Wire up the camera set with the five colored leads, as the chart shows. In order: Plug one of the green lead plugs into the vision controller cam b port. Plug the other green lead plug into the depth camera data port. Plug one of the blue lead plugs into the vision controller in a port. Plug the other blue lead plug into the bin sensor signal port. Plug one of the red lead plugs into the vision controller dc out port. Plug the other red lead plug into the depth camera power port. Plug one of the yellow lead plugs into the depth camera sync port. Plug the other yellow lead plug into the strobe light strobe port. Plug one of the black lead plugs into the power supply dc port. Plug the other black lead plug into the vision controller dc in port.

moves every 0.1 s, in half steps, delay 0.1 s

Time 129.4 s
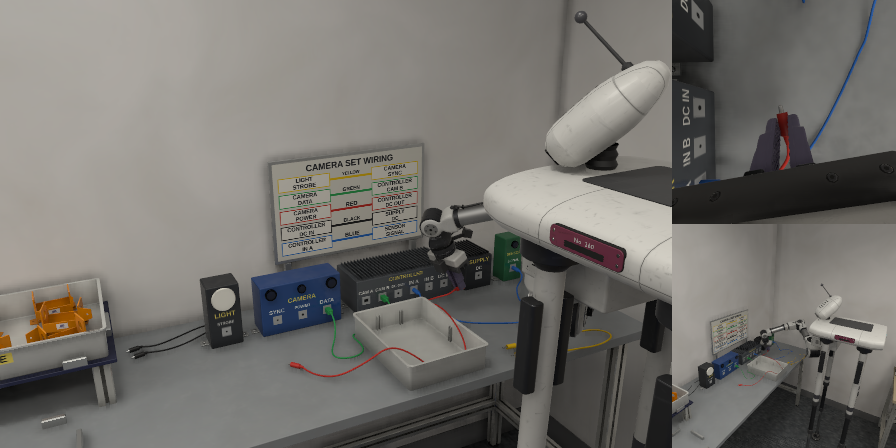C519 R583688653538591517558491419011e638612602

R469500509503464501500e509524505
R471500509503462501500
R469500509503462501500
R469498509502462504500
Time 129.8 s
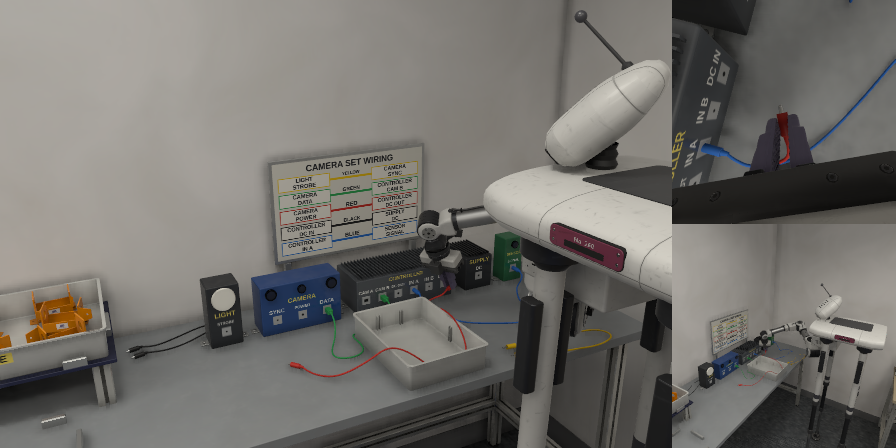C519 R577688655531591528578493438011e639615603

R468498508502462504500
R468498506501462502500
R466500508503462501500e502500499
R466500508501462502500e504500498
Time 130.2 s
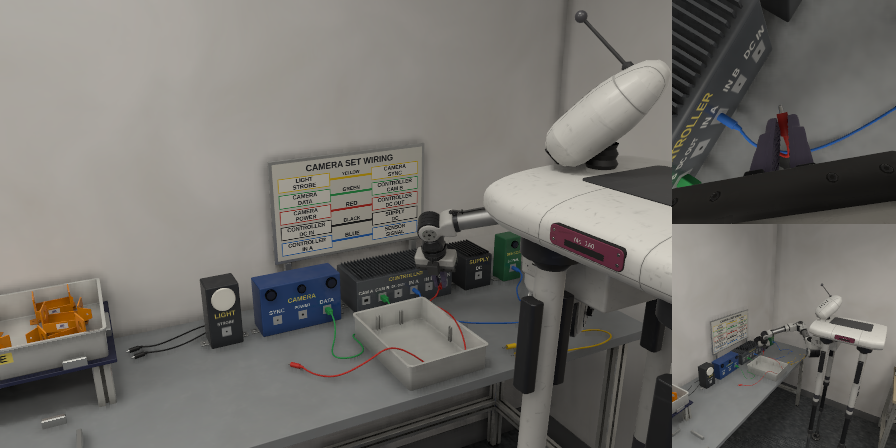C519 R570688657520591536593494463011e640616603

R468500506502464504500e504502498
R468500506502464504500
R468500506502462504500
R469500505501462502500
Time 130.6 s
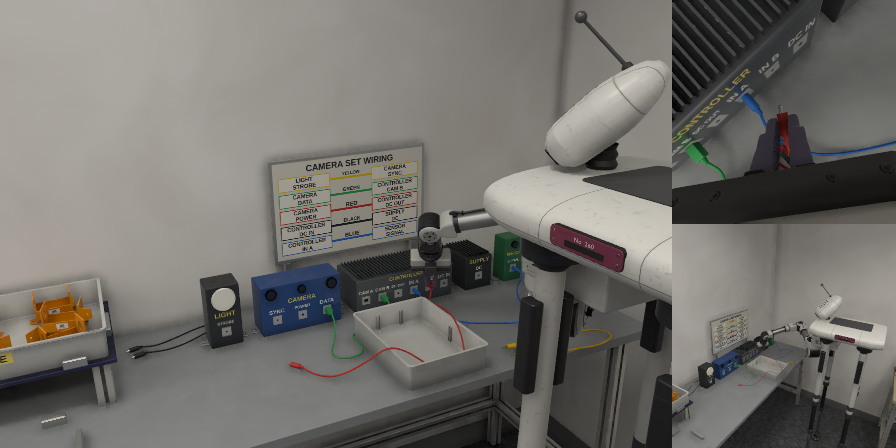C519 R563688658507591541599496490011e641617603

R469498505501462502500
R468498506502464504500
R469500505500464504500e504510500
R471500504499466503500
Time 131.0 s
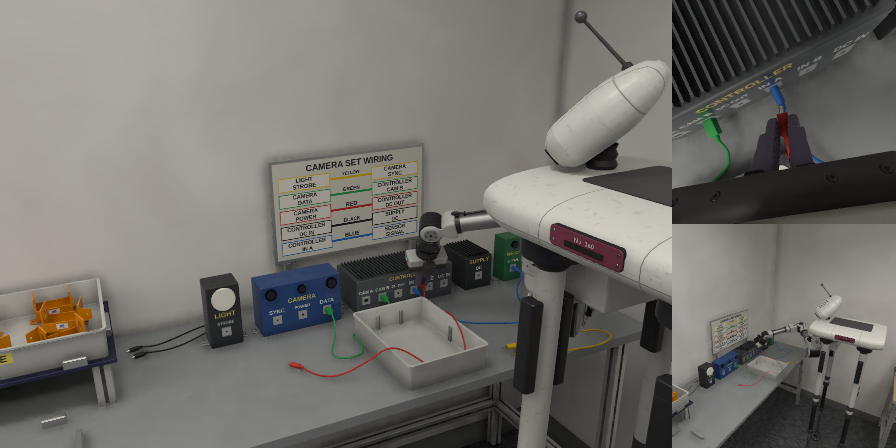C519 R556688659494591542598498518011e643620603

R477498502501472502500
R481500502501480502500
hold
hold
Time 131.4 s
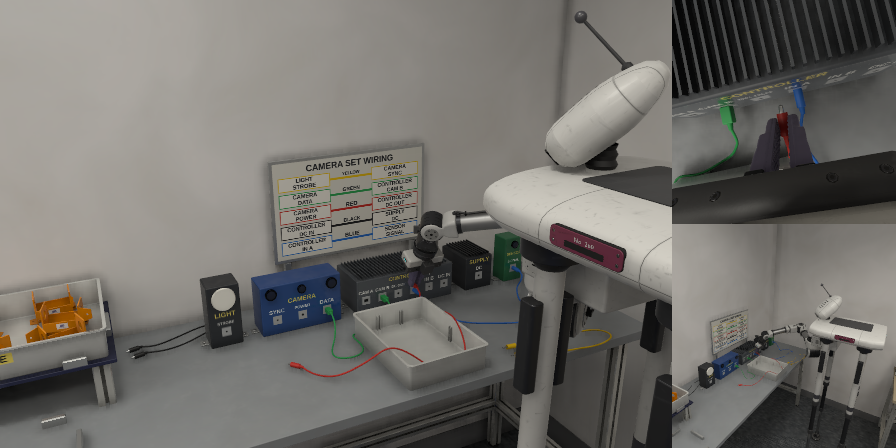C519 R551688660484590539592500539011e643622603

hold
R488516499
R477532497500498500500
R471542498
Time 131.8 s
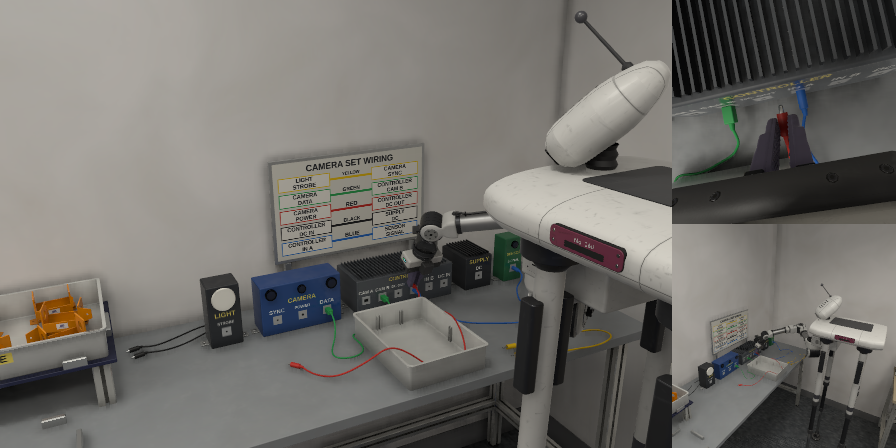C519 R549689660483590539592500539011e642623604

R471542500e473516514
R477530503
R486516508
R494506507
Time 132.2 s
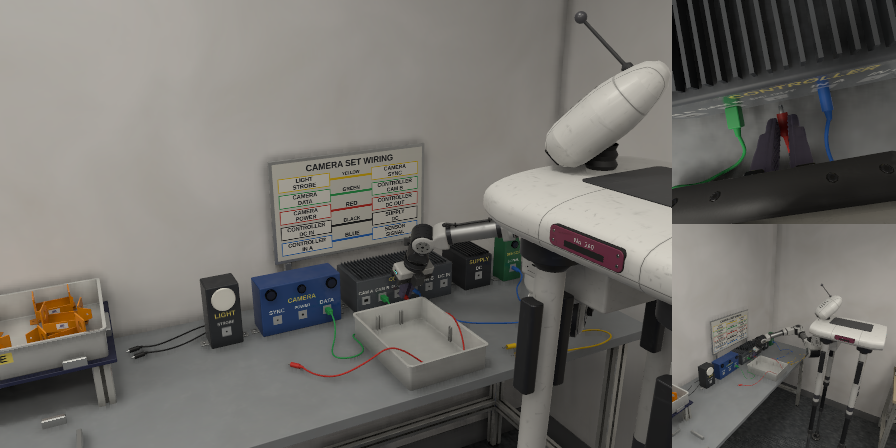C519 R544697660483591539592500540011e637627607

hold
hold
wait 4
R499498503
R496498506
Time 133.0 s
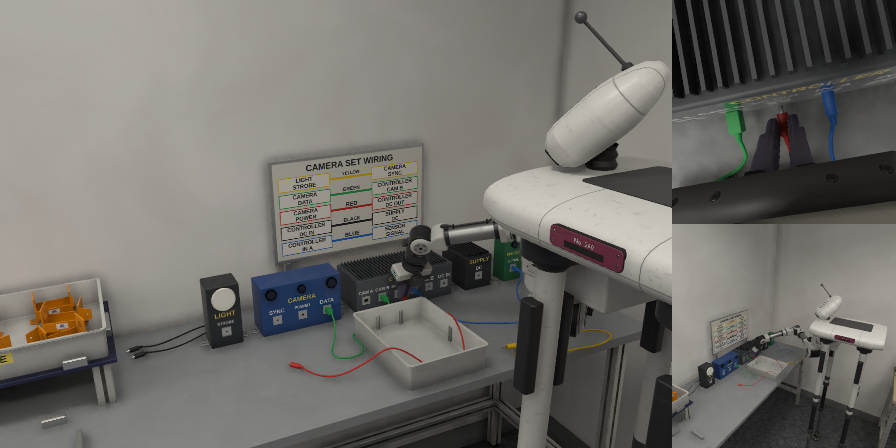C519 R543698661483590539592500540011e636628607

R495498509
R494500511
R493500514
R492500517
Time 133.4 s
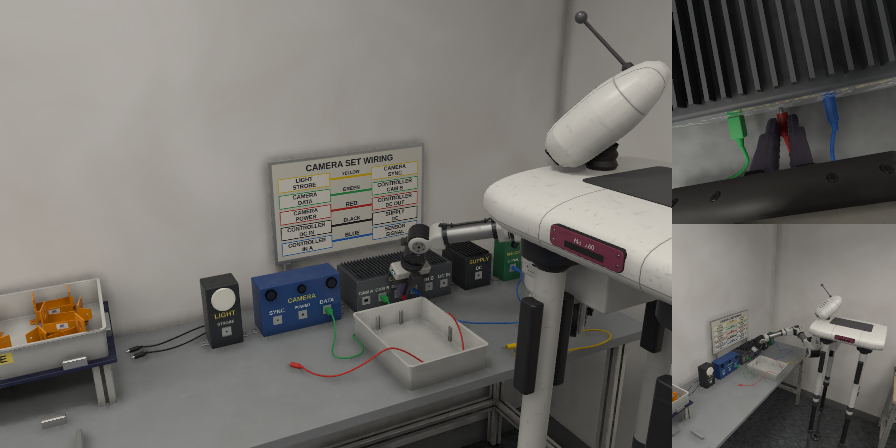C519 R542698662483591538592500540011e635628607

R491500519
R492500521
R494500516
hold
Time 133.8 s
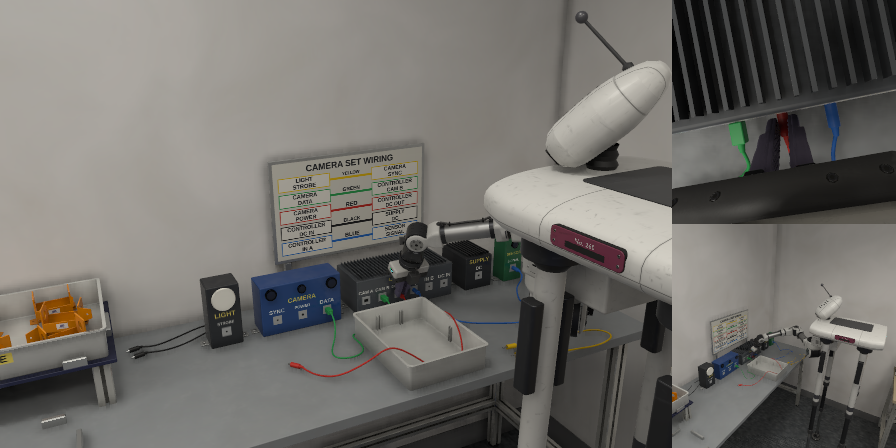C519 R541698663484591537592500540011e633629608

R494500511
R497500508
R499500503
R500500500
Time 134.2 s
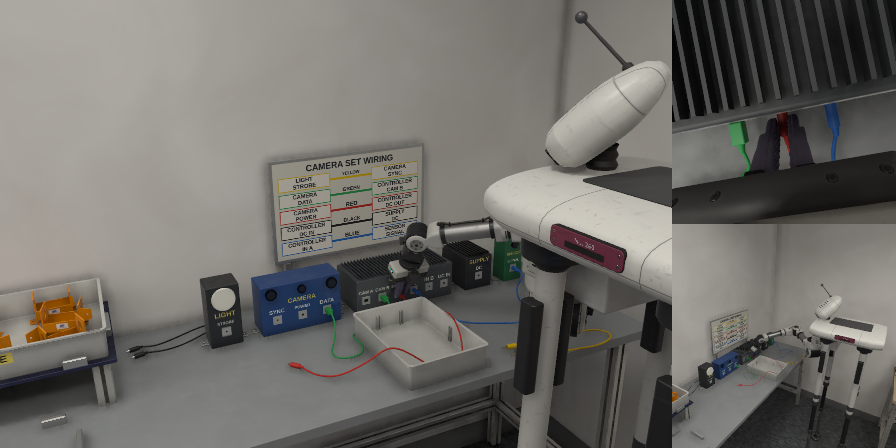C519 R541698663484591538592500540011e633629608

hold
R500500500
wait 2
R500500500500498500515
hold
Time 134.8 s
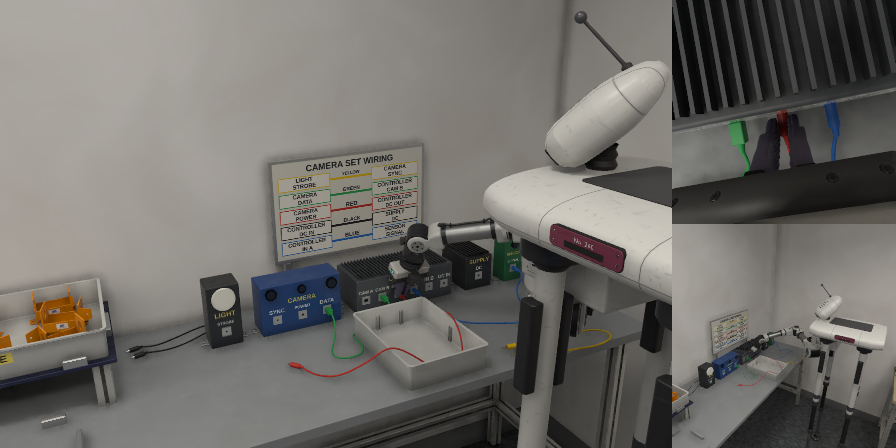C519 R541698663483591539592500540011e634629608

hold
hold
hold
hold
R500488496
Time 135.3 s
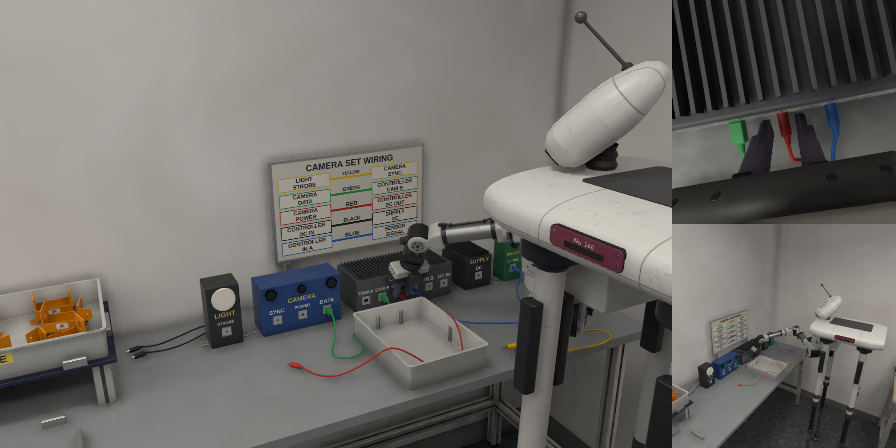C519 R541698663483591539591500541026e634629608

R500466491e508476494
R489448474501496502500e506466493
R468444453503490501500e498466495
R447458434503486501500e482470499
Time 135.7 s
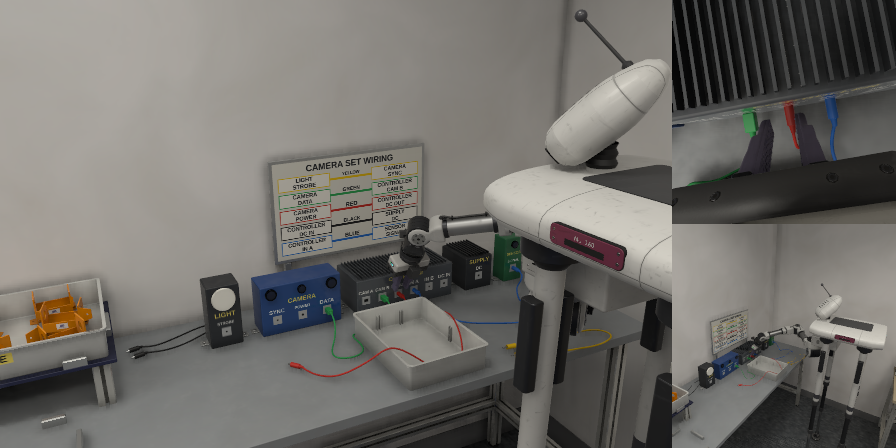C519 R540690659481590539590500543026e635625607

R429480424503482501500e470486507
R421494421503482501500e459494512
R420500419503482501500e451496513
R420500419503482503500e448496512
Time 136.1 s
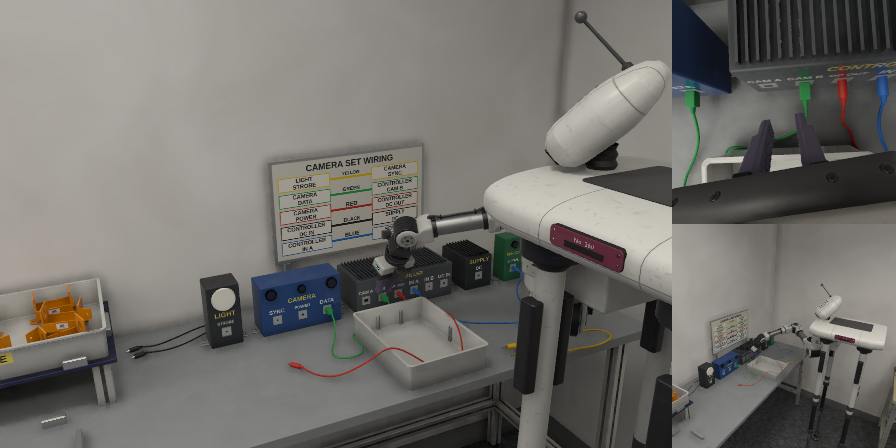C519 R525686643476589538584500554026e629621608

R420500419503482503500e444498512
R421500421502482504500e441500511
R421500421502482504500e436502509
R422500419503482503500e431504507
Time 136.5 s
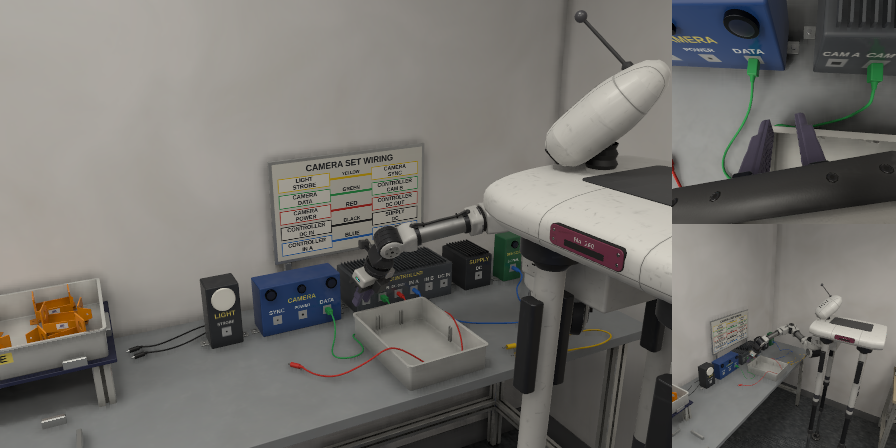C519 R508685626469588537576500565026e617620610

R422500419503482503500e427504504
R420500419502482504500e426500500
R421500421502482504500e425504498
R422500419503480503500e423506495
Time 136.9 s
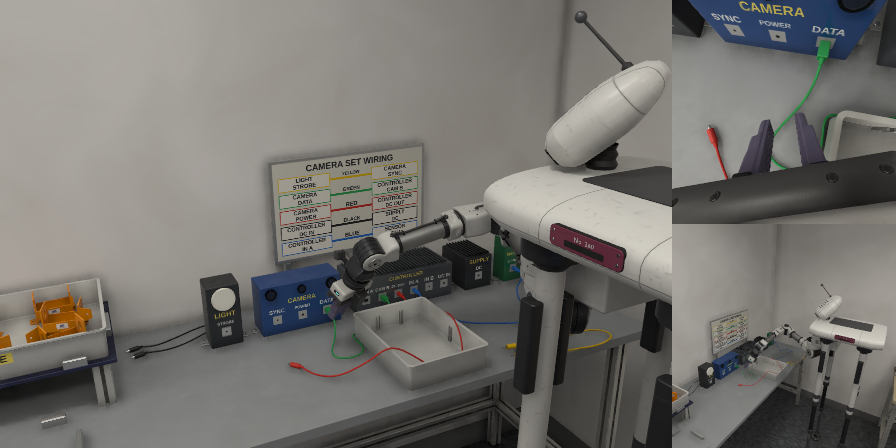C519 R491686608462586534567500574026e601620611

R422504419502480504500e422510491
R425516424502482504500e423516488
R432536432502482504500e429524488
R449546444502484504500
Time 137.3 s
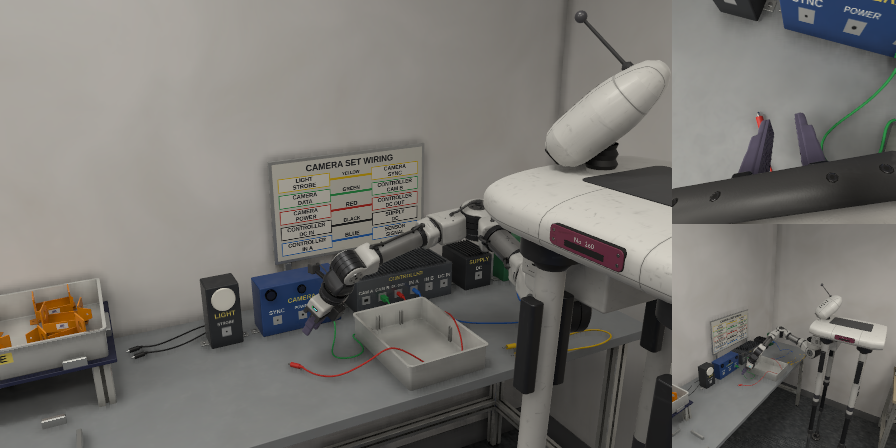C519 R475688591456585530556500583026e584622609

R468546466501488502500
R483532481501492502500
hold
R499502498
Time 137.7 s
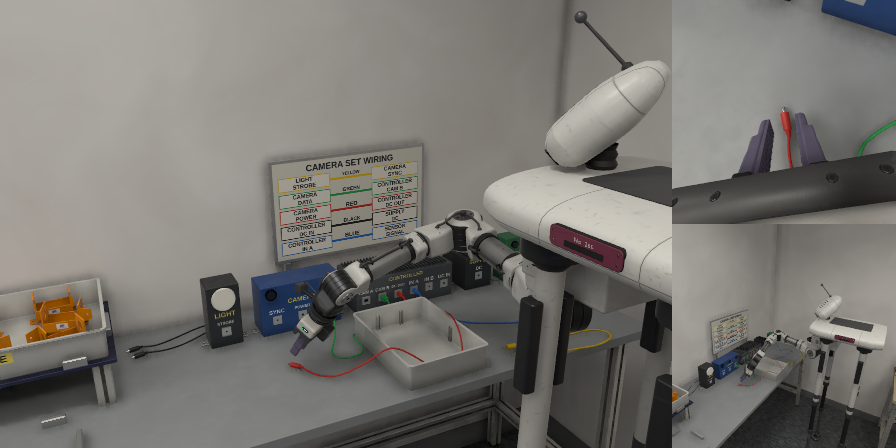C519 R469696584453584527549500587026e576629607

hold
hold
R497522503499500498500
R495542504498500496500
R493544503498500495500e488520499
